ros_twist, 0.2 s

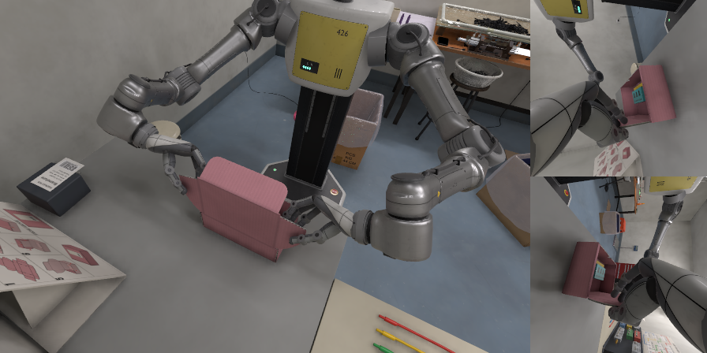R 715 -144 955, 49 62 -61, -77 64 4, 16, tips 15 29 134, 25 62 135, 6 62 135, -12 65 132. L 722 134 956, 46 -64 -61, 79 61 -4, 8, tips 16 -33 135, 25 -55 136, 7 -58 137, -12 -66 132. Base. Camera 1051 182 1484, -63 -24 -74, -42 90 6

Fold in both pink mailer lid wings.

right_twist: {linear: {x: -0.004, y: 0.002, z: 0.000}, angular: {x: 0.00, y: 0.01, z: -0.04}}
right_gripper: {position: 0.012}
right_thumb: {thumb_x: 0.000, thumb_y: 0.000, thumb_z: 0.000}
right_index: {index_x: 0.000, index_y: -0.012, index_z: 0.000}
right_middle: {middle_x: 0.000, middle_y: -0.012, middle_z: 0.000}
right_ring: {ring_x: 0.000, ring_y: 0.000, ring_z: 0.000}
left_twist: {linear: {x: -0.005, y: -0.002, z: -0.003}, angular: {x: -0.01, y: 0.01, z: 0.03}}
left_gripper: {position: 0.000}
left_thumb: {thumb_x: 0.012, thumb_y: -0.119, thumb_z: -0.053}
left_index: {index_x: -0.014, index_y: 0.059, index_z: -0.031}
left_middle: {middle_x: -0.002, middle_y: 0.017, middle_z: -0.022}
left_ring: {ring_x: 0.005, ring_y: 0.016, ring_z: -0.005}
cmd_vel: {linear: {x: 0.000, y: 0.000}, angular: {z: 0.00}}
